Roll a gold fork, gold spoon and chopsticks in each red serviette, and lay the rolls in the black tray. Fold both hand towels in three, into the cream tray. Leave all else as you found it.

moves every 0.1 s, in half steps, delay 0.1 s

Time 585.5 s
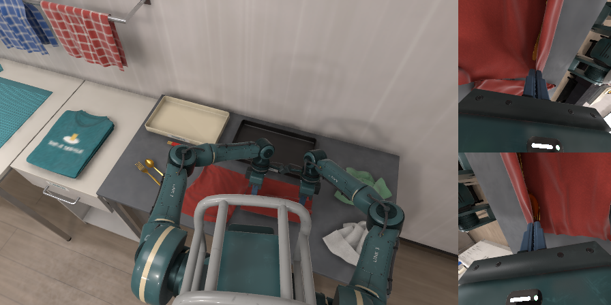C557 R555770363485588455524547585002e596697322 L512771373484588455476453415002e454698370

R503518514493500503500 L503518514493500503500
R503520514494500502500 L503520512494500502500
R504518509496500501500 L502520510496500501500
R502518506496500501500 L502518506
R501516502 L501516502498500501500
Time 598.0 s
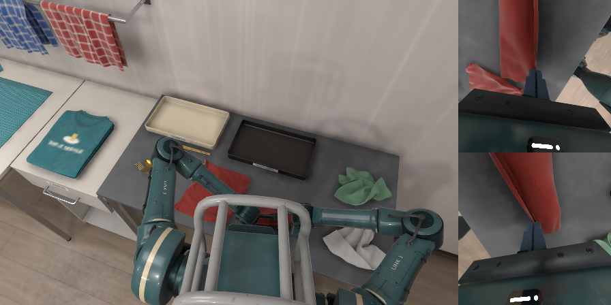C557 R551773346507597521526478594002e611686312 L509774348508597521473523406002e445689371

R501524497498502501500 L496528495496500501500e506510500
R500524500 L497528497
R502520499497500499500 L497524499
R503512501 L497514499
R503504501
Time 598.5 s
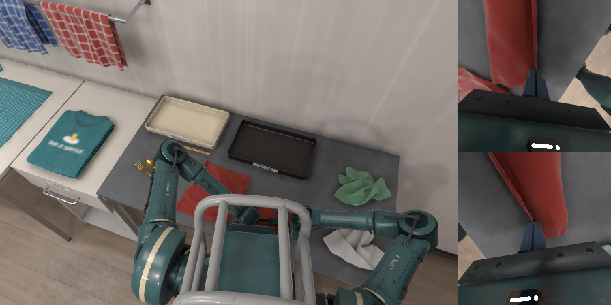C557 R551779346507598519527480594002e610689312 L509780347508598520473521406002e446692371

L498502501
hold
R503500501500500500515 L498500501501500502514
R503500501500500500507 L498500501501500502507
hold
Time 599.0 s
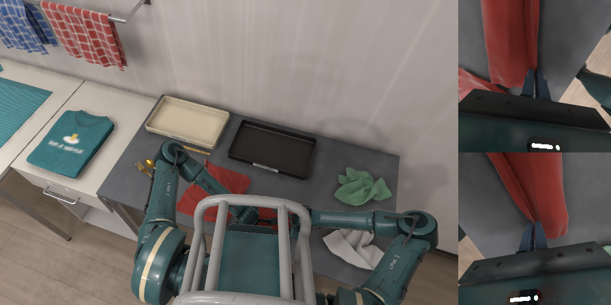C557 R551779346507598519527480594009e610690312 L509780347507598520473521406010e446693371

hold
hold
hold
hold
hold
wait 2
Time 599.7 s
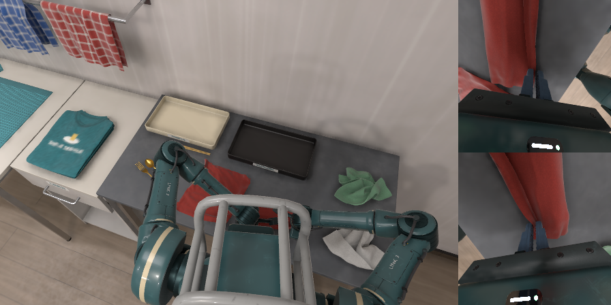C557 R551779346507598519527480594007e610690312 L509780347507598520473521406007e447693371

hold
hold
hold
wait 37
R500500500500500500504 L500500500500500500505
hold
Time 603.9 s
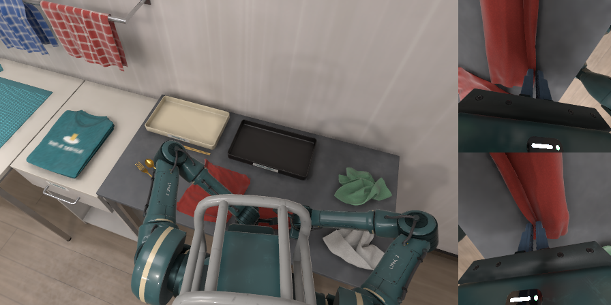C557 R551779346507598519527480594008e610690312 L509780347507598520473521406007e447693371

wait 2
R499500498
R498500494 L498498494
R496498489e495492504 L496498489
R495498483e497492503 L495498483
R493496481500500500503e498496501 L494498479
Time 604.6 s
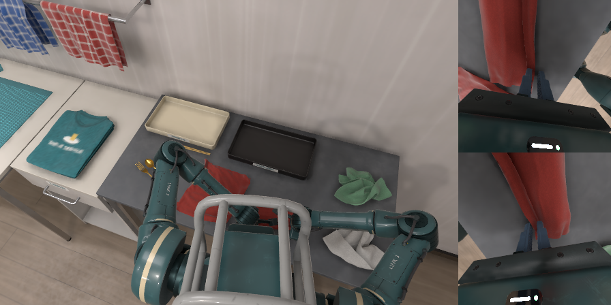C557 R551779345507598519527480594011e610689313 L508780346507598520473521406012e447693371

R493494483e503504497 L493494483
R495490487500500500506e502496499 L495492487498500501508
R499480496496500501500 L499480496494500502500
R503466507491500504510 L503464507491498504514
R507458519487502505500 L507458517489500504500
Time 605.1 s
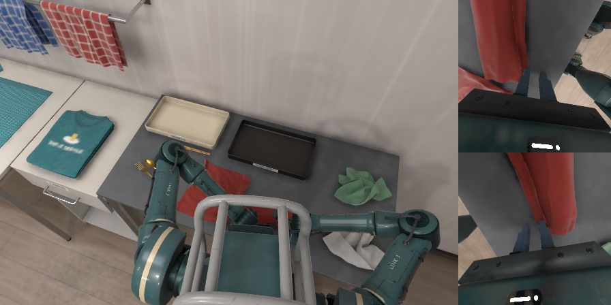C557 R549775341506598517527482595024e611686312 L507776343506598517473518406025e446690371

R510460524485500506511 L508460525486500503511
R518474529487498505500 L506472538486498503500
R528488534488498503512 L503486552486498503512
R541494538490496502500 L499494569489496504500
R548496539491494504514 L494496578491494504513
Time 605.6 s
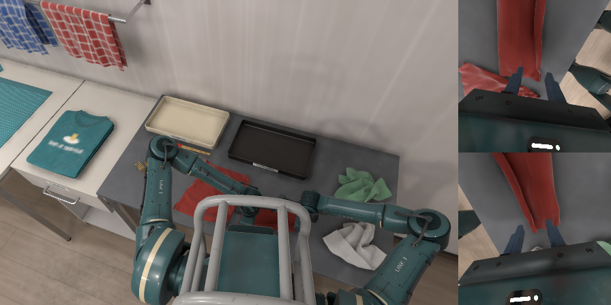C557 R554768348502600506527493596048e612682310 L508769351502600506473507404049e441686370

R545498534493496503500 L494498571493494503500e482492498
R536498527494496502500 L493498559494496502500
R521500515 L496500534498498501500
hold
L500500500
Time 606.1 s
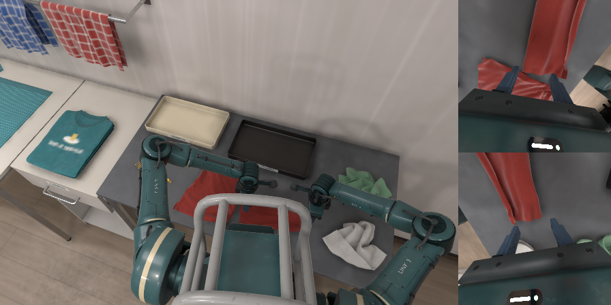C557 R563767356500600500523500597062e614683308 L507768367500600500477500403062e437685370

hold
L498502501500500500504
R500510500 L491510499500502500500
R499522498 L484522498500504500504
R499530498 L484528498500504500500
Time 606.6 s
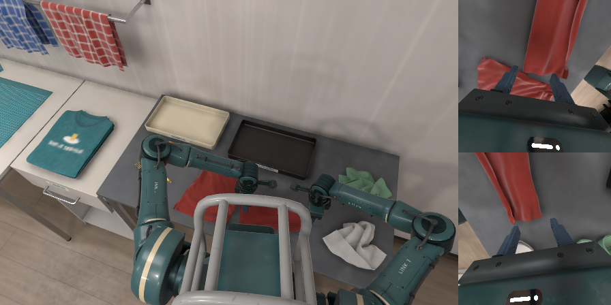C557 R563769356500600500523500597062e614684308 L505770367500600500476500403068e436686370

R499530498 L486530497500504500500
R499528498 L491528499
R500526500 L497526499
R500526500 L500524500
R500524500 L500524500
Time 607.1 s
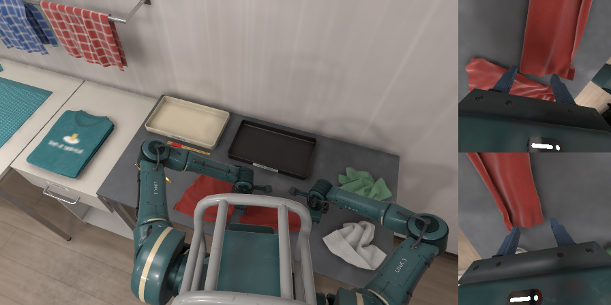C557 R563776356500600500523500597062e613688309 L503777367500600500474500403068e435689370

R500520500 L501518502
R502516499 L500514500
R502508499 L500508500
R500502500
hold
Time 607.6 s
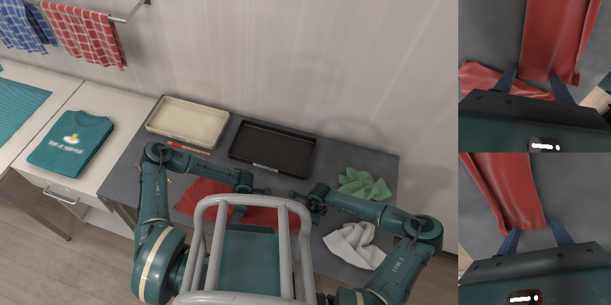C557 R564780356500600500523500597062e612690310 L503781367500600500474500403068e436692370

L500500500
R500500500499500498497 L500500500500500500497
hold
R500500500500500500500 L500500500500500500497
R500500500500500500497
L500500500500500500497
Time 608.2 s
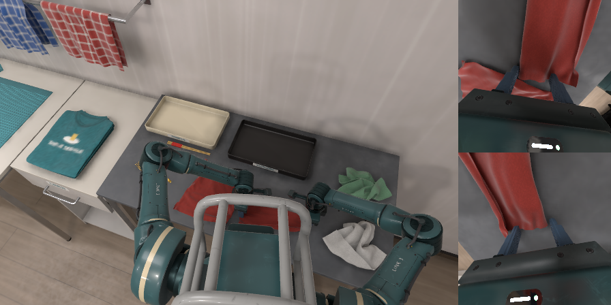C557 R563780356500600500523500597056e612690310 L503781367500600500474500403063e436692370

hold
R501500502500500500497 L500500500500500500497
hold
R500502500500500500497 L500500500500500500497
hold
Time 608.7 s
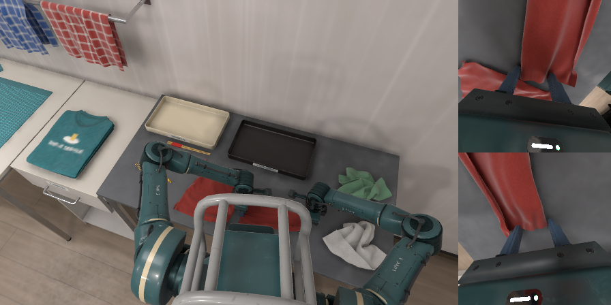C557 R563780356500600500523500597050e612690310 L503781367500600500474500403054e436692370

R500500500500500500497 L500500500500500500497
hold
hold
R500500500500500500497 L500500500500500500497
hold
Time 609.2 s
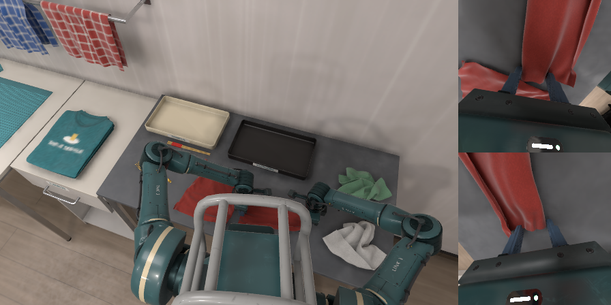C557 R563780356500600499523500597044e612690310 L503781367500600500474500403048e436692370

R500500500500500500497 L500500500500500500497
hold
R500502500500500500497 L500500500500500500497
hold
R500500500
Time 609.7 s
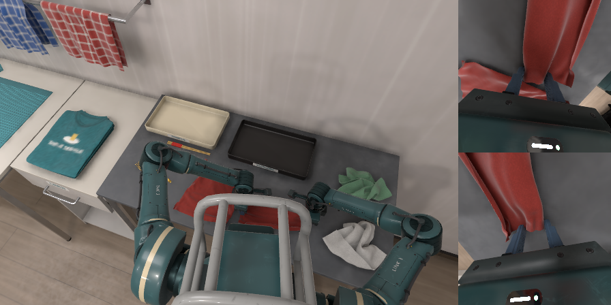C557 R563781356500600499523500597039e612690310 L503781367500600500474500403042e436692370

hold
R500500500500500500497 L500500500500500500497
hold
R500500500500500500497 L500500500500500500497
hold
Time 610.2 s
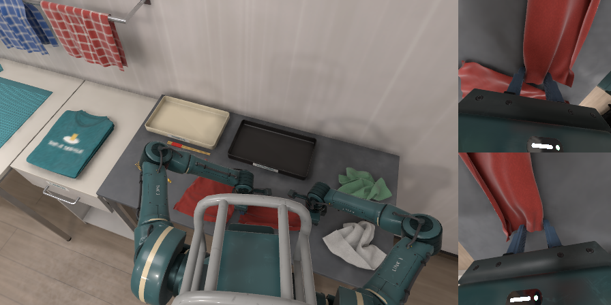C557 R563780356500600499523501597033e612690310 L503781367500600500474500403036e436692370

R500500500502500499497 L500500500500500500497
hold
hold
hold
R500502500500500500497 L500500500500500500497
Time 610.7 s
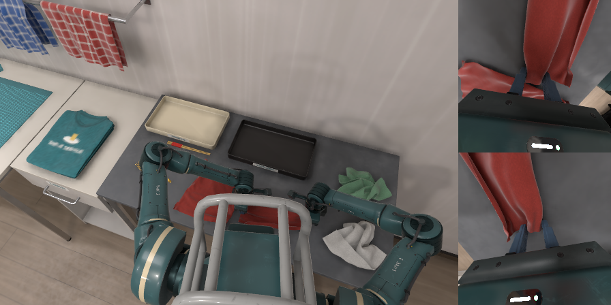C557 R563780356501600500523500597030e612690310 L503781367500600500474500403033e436692370

hold
R500500500500500500497 L501500502500500500497
hold
R501502502500500500497 L500500500500500500497
hold
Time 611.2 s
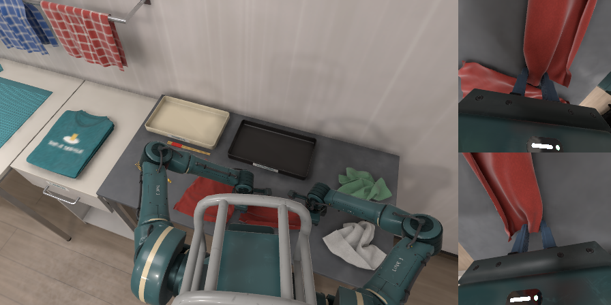C557 R563780356500600500523500597021e612690310 L503781367500600500474500403024e436692370

hold
hold
R500500500500500500497 L500502500500500500497
hold
R500502500500500500497 L500500500500500500497
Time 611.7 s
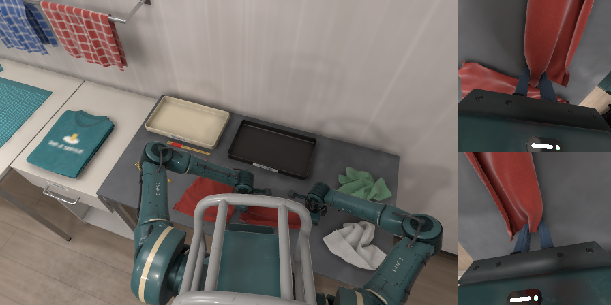C557 R563780356500600500523500597018e612690310 L503782367500600500474500403021e436692370

hold
L500500500500500500497
hold
hold
hold
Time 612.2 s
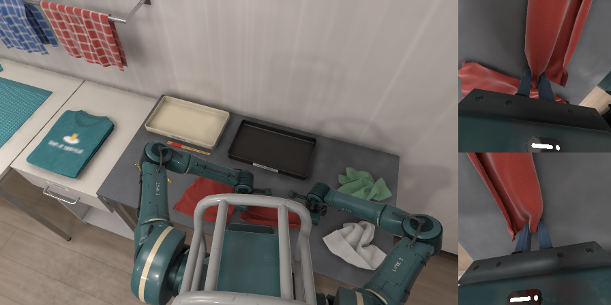C557 R563780356500600500523500597015e612690310 L503781367500600500474500403015e436692370

R500500500500500500497 L500500500500500500497
hold
R502502499500500500497 L501500502500500500497
hold
hold
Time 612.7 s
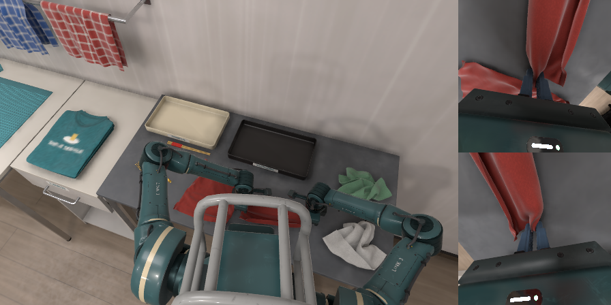C557 R563780356500600500523500597009e612690310 L503781367500600500474500403009e436692370

hold
R501502502500500500497 L500502500500500500497
hold
R500502500
L498500501
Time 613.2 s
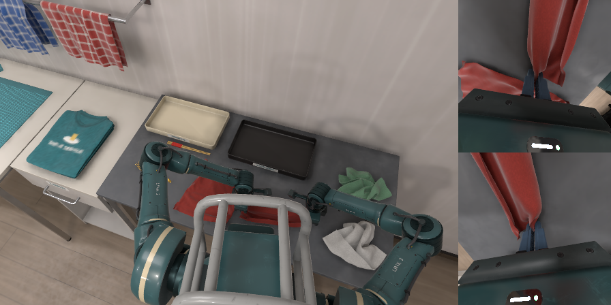C557 R563780356500600500523500597005e612690310 L503781367500600500474500403005e436692370

hold
hold
hold
hold
hold
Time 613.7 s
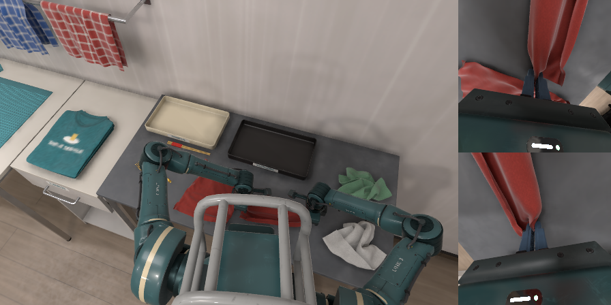C557 R563780356500600500523500597005e612690310 L503781367500600500474500403005e435692370

hold
hold
hold
hold
hold
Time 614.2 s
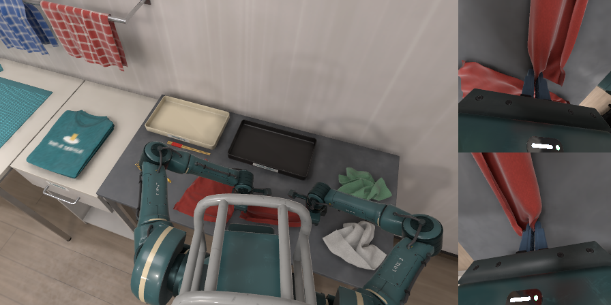C557 R563780356500600500523500597005e612690310 L503781367500600500474500403005e435692370

hold
hold
hold
hold
hold
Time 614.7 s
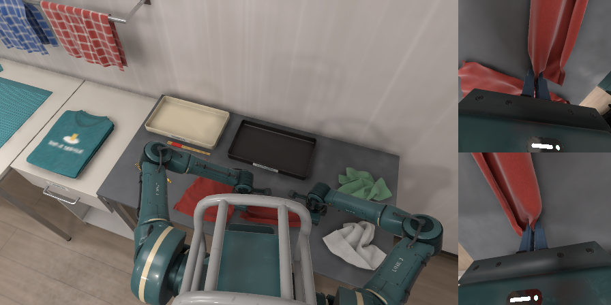C557 R563780356500600500523500597005e612690310 L503781367500600500474500403005e435692370

hold
hold
hold
hold
hold
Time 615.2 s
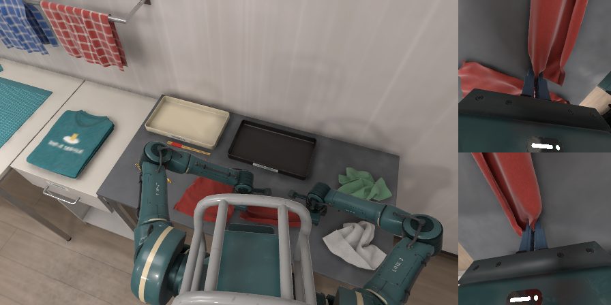C557 R563780356500600500523500597005e612690310 L503781367500600500474500403005e435692370

R500500500 L502498499
R498496501 L502496499
R498494501 L502494499
R498492501 L502492499
R498492501 L502492499
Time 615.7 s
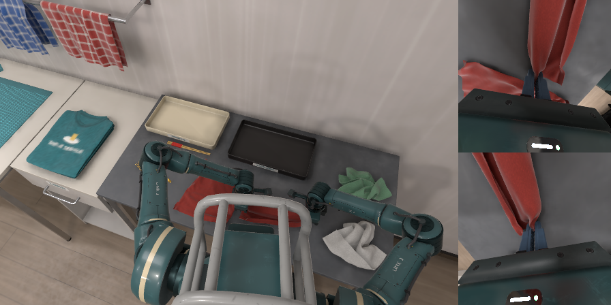C557 R563780356500600500523500597004e612690310 L503780367500600500474500403005e436692370

R498490501 L502490499
R500488500 L501488502
R499486498 L501486502
R499484496 L503484503e503486501
R499482496e501484497 L504482505e503482501
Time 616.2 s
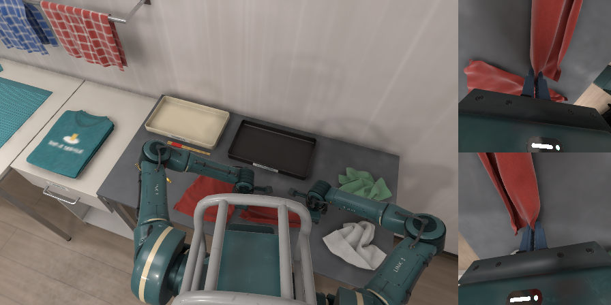C557 R563776356500600500523500597004e613689310 L504777367500600500474500403005e435690370

R499480496 L503482507
R499482496 L503482507
R499484496 L503484507
R499488498 L502486506
R499494498
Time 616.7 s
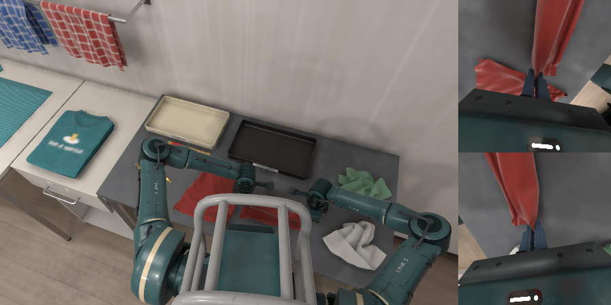C557 R563772355500600500522500597004e613685309 L505773369500600500474500403005e435687370

hold
L500500500
hold
R500498500
R500492500500502500500 L501494502
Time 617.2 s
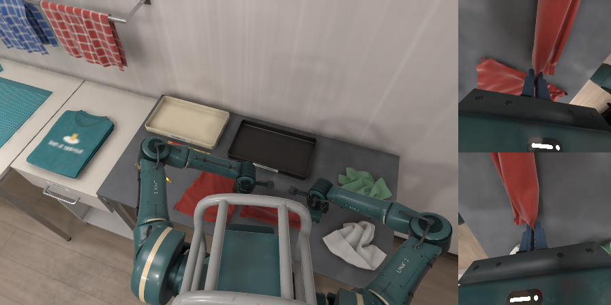C557 R563771354500600500523500597004e614685309 L505772369500600500474500403005e435687370

R499486498500504500500 L501486504500502500500
R499480498500506500500 L502480506500504500500
R499478498500506500500 L502476506500504500500
R499476498500506500500 L502476506500504500500
R499476496500506500500 L502478506500504500500
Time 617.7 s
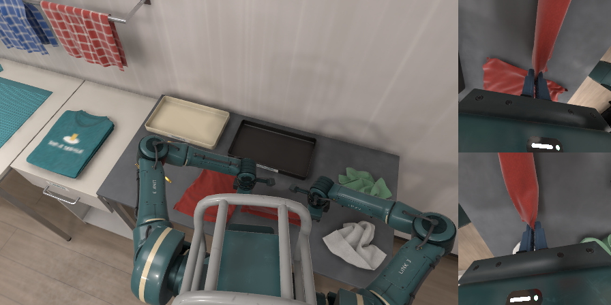C557 R562766354500600500527500596004e614682308 L505767371500600500471500404005e435684370

R499480498500506500500 L502480506
R499484498500506500500 L502482506500502500500
R499490498 L501490504500502500500
R500496500
L500500500
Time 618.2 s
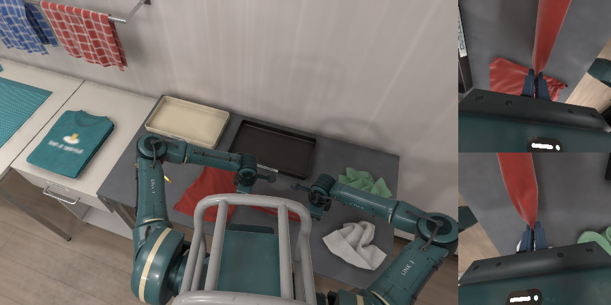C557 R562762353500600500531500595004e615680307 L505763372500600500469500405005e434683369

hold
hold
hold
hold
hold
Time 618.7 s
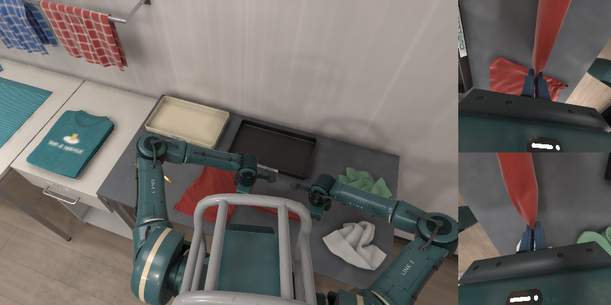C557 R562762354500600500531500595004e615680307 L505763372500600500469500405005e434683369

hold
hold
hold
hold
hold
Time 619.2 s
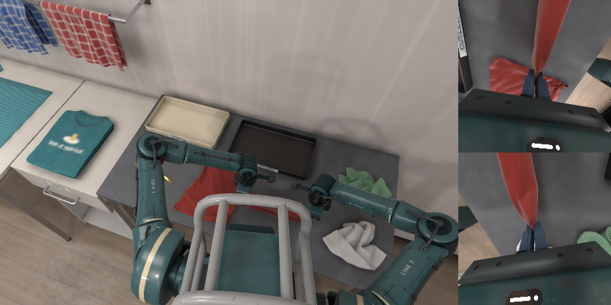C557 R562762354500600500531500595004e615680307 L505763372500600500469500405005e434683369

hold
hold
hold
hold
hold
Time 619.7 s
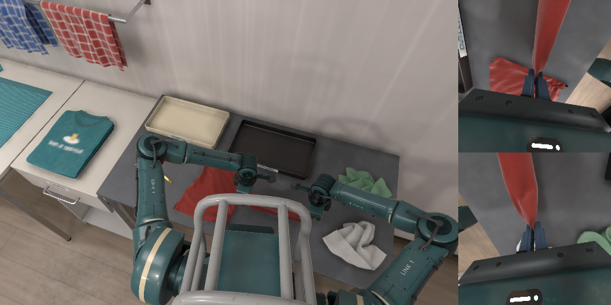C557 R562762354500600500531500595004e615680307 L506763372500600500469500405005e434683369

hold
R501492502 L501492502
R501486504 L501486502
R501482504 L500482504
R501480504 L500480504
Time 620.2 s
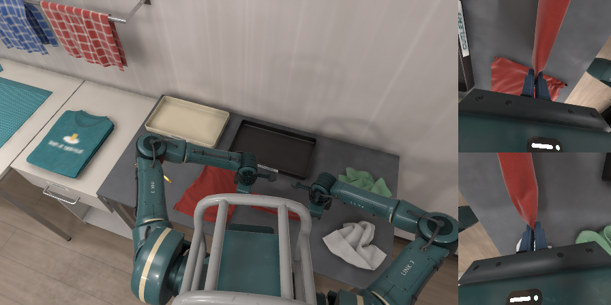C557 R562761354500600500531500595004e615680307 L506762372500600500469500405005e434682369

R502476506 L502476506
R502476506 L502476506
R502476506 L502476506
R502476506 L502478506
R502478506 L502478506e501484497
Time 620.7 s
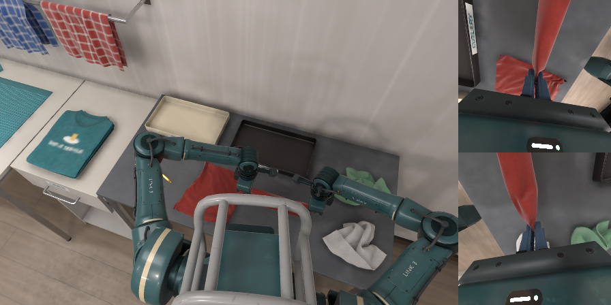C557 R563754355500600500531500595004e615677306 L506755374500600500469500405005e434679369

R502482506e497488499 L502480506
R501484504 L501484504
R501486504 L501486504
hold
L500498500
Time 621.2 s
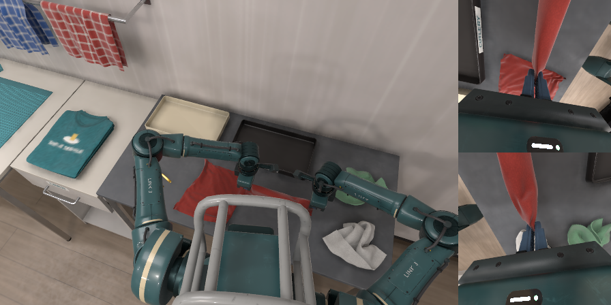C557 R563750357500600500531500595004e615674306 L506751375500600500469500405005e434676369

hold
hold
B501501500
B506505500
B515513500
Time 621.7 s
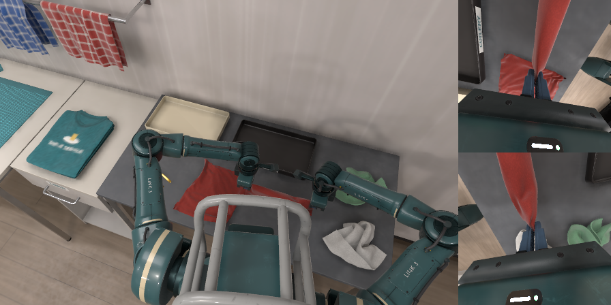C557 R563750357500600500531500595004e615674306 L506751375500600500469500405005e434676369

R499500503 B523521500
B530527499
B533530499
B533529499
B529526500
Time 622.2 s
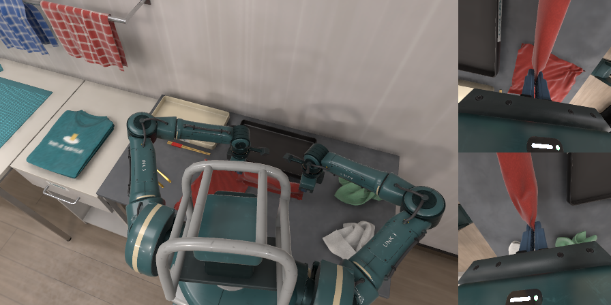C557 R555750377500600500531500595004e606674326 L498751395500600500469500405005e425676389

B524521500
B515514500
hold
hold
hold
